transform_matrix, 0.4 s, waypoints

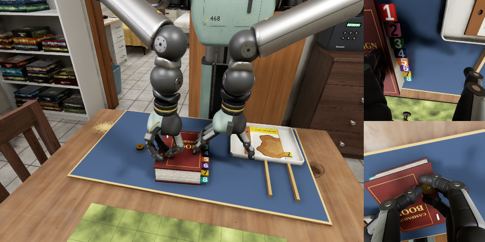R 549 -161 87, -1 -8 -100, -15 -99 8, 19, tips 0 -11 141, 23 1 140, 0 26 147, -23 2 140. L 496 10 72, 1 -6 -100, 3 100 -6, 126, tips 0 85 139, 23 -83 141, 0 -83 141, -23 -84 141. Base. Camera 1013 -25 506, -83 -15 -54, -17 99 -1
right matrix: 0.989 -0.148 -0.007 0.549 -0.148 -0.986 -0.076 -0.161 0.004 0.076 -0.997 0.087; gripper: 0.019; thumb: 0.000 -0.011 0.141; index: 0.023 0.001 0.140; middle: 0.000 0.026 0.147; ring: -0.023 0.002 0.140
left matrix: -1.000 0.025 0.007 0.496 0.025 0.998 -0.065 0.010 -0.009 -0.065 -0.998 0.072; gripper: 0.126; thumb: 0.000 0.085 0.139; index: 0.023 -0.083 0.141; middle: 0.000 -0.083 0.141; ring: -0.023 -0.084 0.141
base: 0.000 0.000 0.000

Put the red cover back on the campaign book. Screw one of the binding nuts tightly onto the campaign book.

right matrix: 0.863 -0.503 -0.043 0.551 -0.505 -0.860 -0.076 -0.166 0.001 0.088 -0.996 0.086; gripper: 0.004; thumb: 0.000 0.005 0.135; index: 0.023 0.004 0.142; middle: 0.000 0.000 0.139; ring: -0.023 0.004 0.142
left matrix: -1.000 0.030 0.002 0.494 0.030 1.000 0.006 0.013 -0.002 0.006 -1.000 0.061; thumb: 0.000 0.084 0.140; index: 0.023 -0.070 0.147; middle: 0.000 -0.080 0.143; ring: -0.023 -0.078 0.143
